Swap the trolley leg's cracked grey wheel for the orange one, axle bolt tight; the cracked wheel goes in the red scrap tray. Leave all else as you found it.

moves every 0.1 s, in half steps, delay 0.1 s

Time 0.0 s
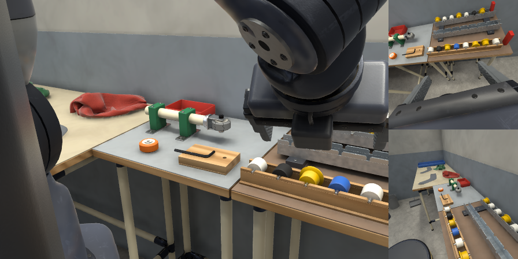C522 R537540345532567567592495461110e463438319

hold
B505500496
B517500485
R498500504 B533500470
B546499459
B553499453
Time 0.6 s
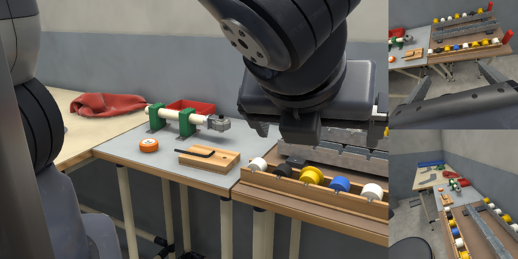C522 R535540348536567565589495455110e461438326

B553499453
B546499458
B534499469
B518500483
hold
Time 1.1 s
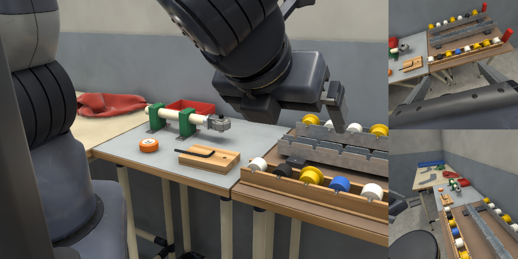C522 R533540360546567559582495442110e455438349

hold
hold
hold
hold
R501502502
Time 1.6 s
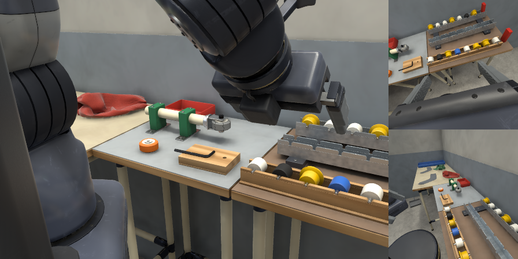C522 R533540359546567559581495442110e455438350

R500512500e500512500
R500524500e498524501
R498532501e496536501
R501542502e500540500
R501552502e507544496
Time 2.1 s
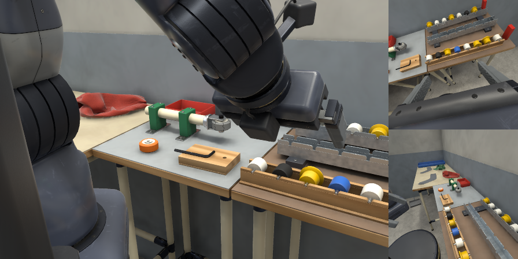C522 R533547359546567559581495442110e456445350

R501554502e509544496
R500546500e504542499
R500542500e500542500
R500540500e498542501
R498542501e498542501
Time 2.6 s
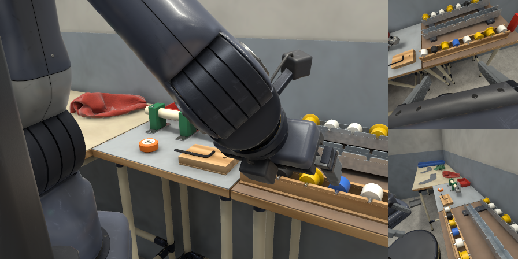C522 R533559359546567559582495442110e457455349

R500540500e496542501
R501542502e500542500
R501540502e500540500
R498540501e500540500
R500540500e498540501
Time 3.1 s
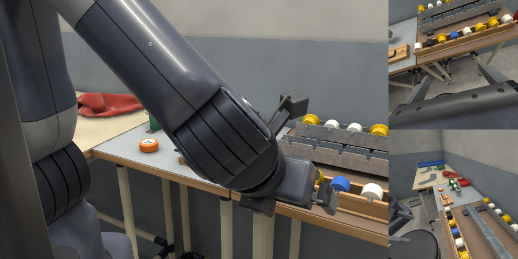C522 R533571359546567559582495442110e457468349

R501538502e498542501
R501538502e498542501
R500542500e500542500
R500542500e500542500
R500540500e496542501
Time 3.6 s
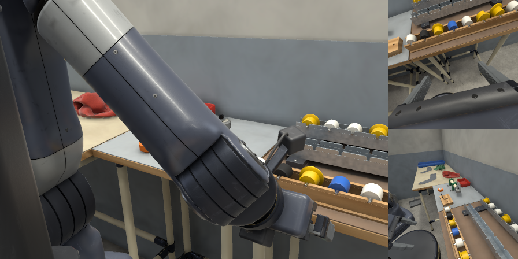C522 R533581359546567559582495442110e457477349

R499532502e489540505
R499522502e489532505
Re495516503
R500502500
hold
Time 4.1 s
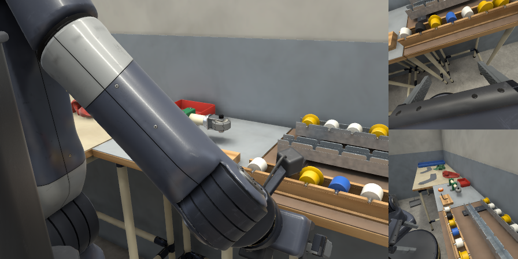C522 R533587359546567559582495442110e455486350

hold
hold
R493498512491486490497
R484496525479472477490
R475494540468456465500
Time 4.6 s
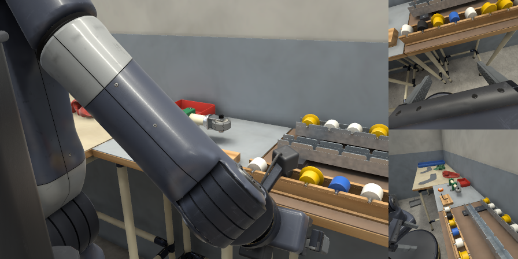C522 R532587361545567559585488448103e454486350

R470490549459442455493
R463488555453430448500
R460488560451424447493
R460488560450422445500
R462488560453422446492
